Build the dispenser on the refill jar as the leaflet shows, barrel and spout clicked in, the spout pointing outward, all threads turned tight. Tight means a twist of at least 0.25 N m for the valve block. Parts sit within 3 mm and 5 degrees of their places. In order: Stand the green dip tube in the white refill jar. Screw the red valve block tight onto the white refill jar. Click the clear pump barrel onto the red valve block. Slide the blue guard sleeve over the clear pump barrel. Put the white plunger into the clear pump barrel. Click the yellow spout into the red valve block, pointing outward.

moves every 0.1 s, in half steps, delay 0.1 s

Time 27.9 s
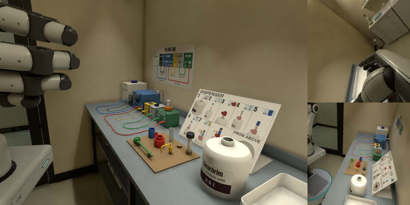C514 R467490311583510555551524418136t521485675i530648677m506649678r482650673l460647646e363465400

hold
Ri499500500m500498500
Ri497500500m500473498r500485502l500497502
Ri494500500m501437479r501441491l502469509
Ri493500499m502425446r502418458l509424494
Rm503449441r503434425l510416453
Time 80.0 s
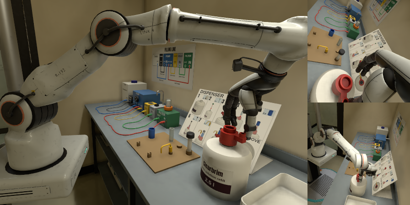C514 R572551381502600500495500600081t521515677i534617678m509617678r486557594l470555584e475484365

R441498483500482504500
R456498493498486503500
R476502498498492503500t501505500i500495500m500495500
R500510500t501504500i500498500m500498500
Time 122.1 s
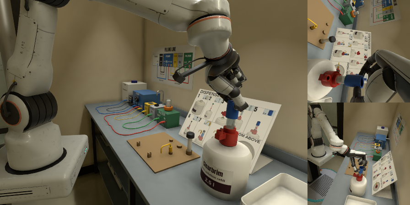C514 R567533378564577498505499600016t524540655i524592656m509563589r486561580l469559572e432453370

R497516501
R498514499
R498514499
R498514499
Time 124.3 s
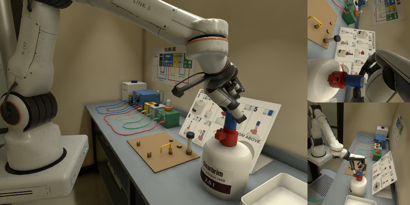C514 R567542378564577498505499600020t524538655i524595656m509563589r486561580l469559572e434454369

Ri499507502m500499508r500499505l501497507
Rm500500508r500498505l501498505
Rm500500509r500498509l501498508
Rm500499507r500498507
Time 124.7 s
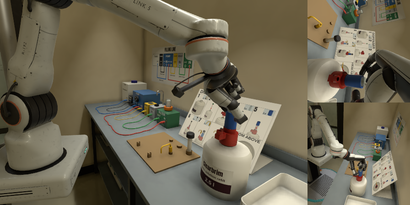C514 R567542378564577498505499600030t523531657i523602658m509562597r486559585l469556577e434454369

Rm500499505r500499506l501499505
hold
Rm500500501r500500502
Rl500501501
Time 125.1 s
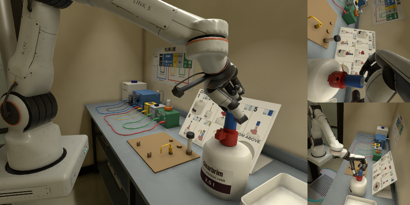C514 R567542378564577497505499600030t523531657i523602658m509561605r486557593l470555584e434454369

hold
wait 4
R496484500
R491472500
R488464500
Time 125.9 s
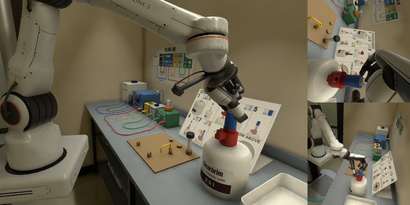C514 R567540378564577498505499600030t523531657i523602658m509562605r486557594l470556585e434454369

R486464501500498500500
R477470503500496500500t500503499i500497499m500500499r500500499l501500499
R467478507498492499500t500501499i499500500m500500501r500499500l501500500
R455496516497486498500t500502499i500498499m500500499r500500499l500500499
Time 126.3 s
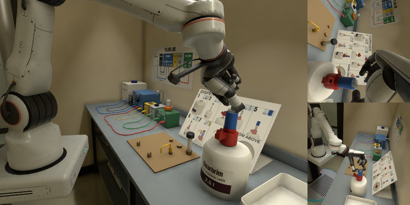C514 R563533378565576499503499600028t523532656i523600658m509562605r486557593l470556584e429452370

R448512528497480496500t500499499i500501499m500500501r500500501l500500501
R453530543499478497500
R460542555501476498500i500501499
R467556567501474498500
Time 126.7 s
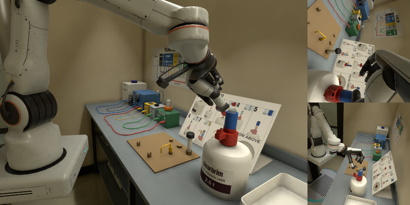C514 R553537386566574507488501599028t523532655i523601657m509561605r486557594l470556585e424451372

R474560570503470499500
R478562572503468499500
R481564574504466497500
R480568573504464497500
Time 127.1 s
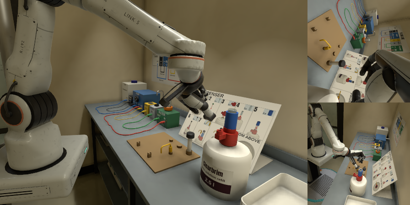C514 R548550402564573522467501594029t523531655i523601656m509561606r486557594l470556585e429452373

R482568570505462496500
R481568563506464494500
R482566556506468494500
R489554540505478496500
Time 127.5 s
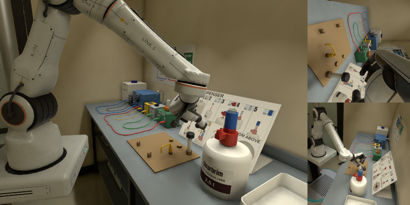C514 R544565418559570540443501582029t523531655i523601656m509561606r486557594l470556585e441457373

R498542524504486497500
R500522509
hold
hold
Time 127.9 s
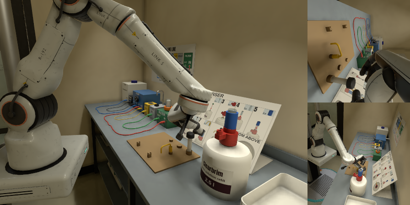C514 R543573423556568547436500577029t523531655i523601656m509562606r486557594l470556585e450461374

hold
R503504502
R506508506
R507512508
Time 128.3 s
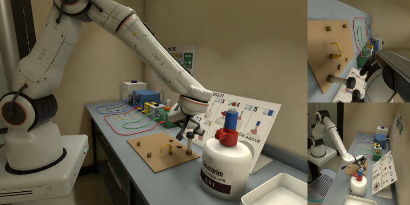C514 R544573424556568546436500577029t523531655i523601656m509562606r486557594l470556585e450461374

R507512508
R508516507
R508520507
R506524506
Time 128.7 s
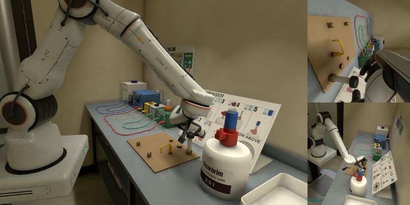C514 R545576425556568546436500577029t523531655i523601656m509561606r486557594l470556585e453463375

R506520506
R503512502
R500502500
hold
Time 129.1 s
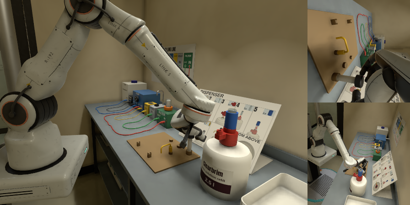C514 R547581427556568546436500577029t523531655i523601656m509562606r486557594l470556585e457465375

Rt501506500i500497500
Rt501508500i500495500
hold
Ri501495500
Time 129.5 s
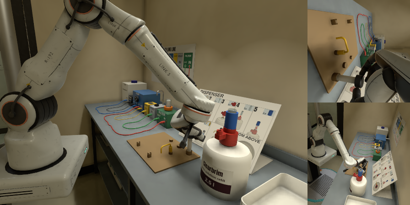C514 R547581427556568546436500577020t524538655i524597656m509561606r486557594l470556585e457465375

Ri501495500
Rt501501500i501495500
Rt500499499i500499499l500500499
Rt500502498i500498498m500500497r500500497l500500498
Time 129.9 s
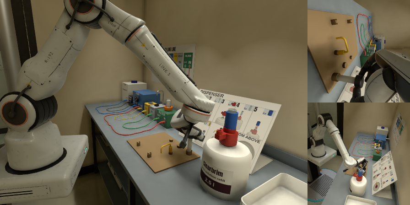C514 R547581427556568546436500577017t524539655i525593657m509561606r486557594l470556585e457465375

Rt500505498i500495498m500499495r500500496l501500496
Rt501506498r500500496l501501496
R498496499t501507498i501493498m500500495r500500496l501501496
R498488499m500500495r500500496l501501496
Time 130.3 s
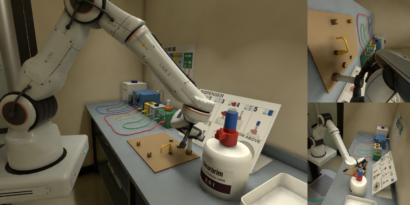C514 R547581427556568546436500577015t524540654i524592656m509561601r486557590l470556581e457465375

R498480499m500500496r500501496
R498472499t500507498m500500496r500501496l500501497
R498468499m500500496r500501496l500501497
R498462499m500500496r499501496l500501497
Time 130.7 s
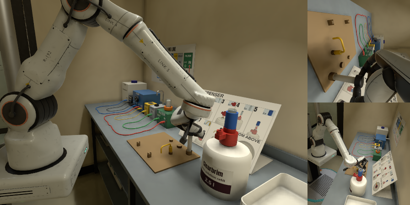C514 R547576426556568546436500577015t524540654i524592656m509561594r486558584l470558576e455464375

R500460500m500501497r499501497l500501497
R500472500
Ri501493498m500502498r500502498
hold
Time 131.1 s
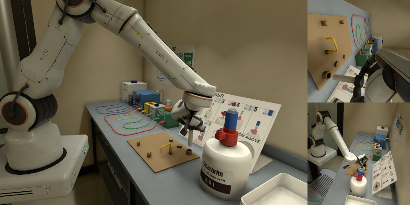C514 R547570427556568546436500577015t524540654i524592656m509562591r486559581l469559573e451462375

hold
R498476495
R501452489500504500500
R509430475502510501500
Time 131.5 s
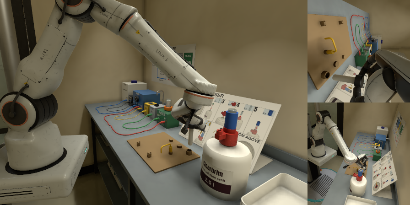C514 R547567426557568546437500577016t524540654i524592656m509563590r486560580l469559573e451461375

R516422463501514503500
R520414452501518503500
R521414450501520503500
R521414450502522501500
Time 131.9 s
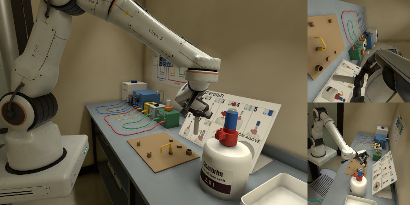C514 R551550417560569540446498584016t524540654i524592656m509563589r486560580l469559573e442457374

R521414450502524501500
R520414447502524501500
R520416447502522501500
R521414445502522501500
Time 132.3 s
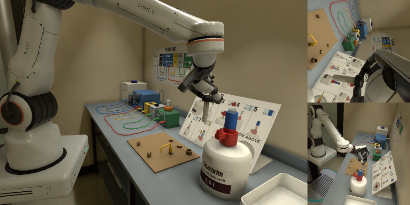C514 R556534407565569531459497591016t524540654i524592656m509563589r486560580l469559573e434454372

R521418445502520501500
R522424444500520500500
R524428440498520499500
R523444442497516498500
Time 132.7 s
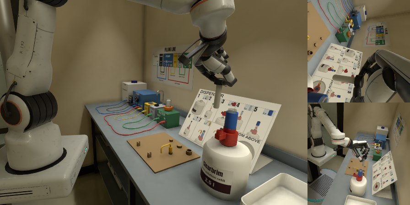C514 R562515393568570521476495597016t524540654i524592656m509563589r486560580l469559573e430453371

R523460442495514497500
R519482449494512499500
R516496459494508499500
R509508475497504498500
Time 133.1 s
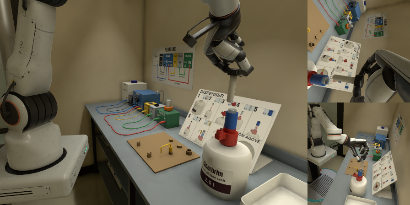C514 R566508381570571512485498599016t524540654i524592656m509563589r486560580l469559573e431453369

R503510490
R499506497498502499500
hold
hold
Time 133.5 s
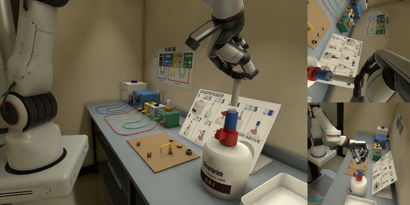C514 R568510378570570510486500599016t524540654i524592656m509563589r486560580l469559573e432453368

R496508500
R495516502
R496514500
R496508500502500501500
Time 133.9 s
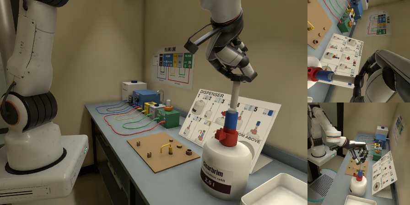C514 R568512378571570510486500599016t524540654i524592656m509563589r486560580l469559573e432453369

R498504499
R498506499
R497504501
R497504501
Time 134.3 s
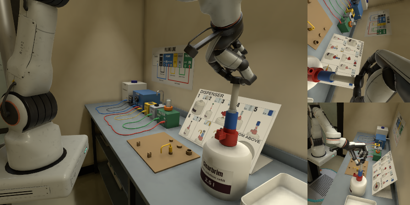C514 R567514378570571510486499599016t524540654i524592656m509563589r486560580l469559573e432453368

hold
hold
hold
R497506498
R497512498
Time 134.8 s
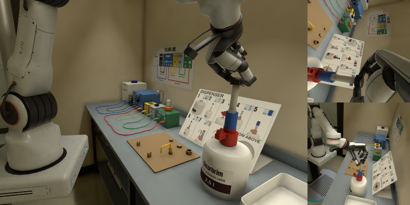C514 R567515378570570510486499599016t524540654i524592656m509563589r486560580l469559573e432453368

R498514499
R497514501
R497516501
R498514499
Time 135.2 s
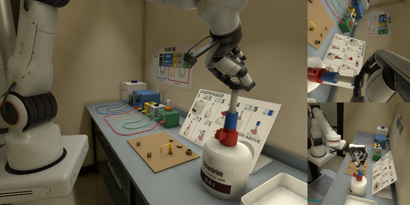C514 R567518378570570510486499599016t524540654i524592656m509563589r486560580l469559573e433454368

R498514499
R498516499497500501500
R498516499
R498514499500500500500
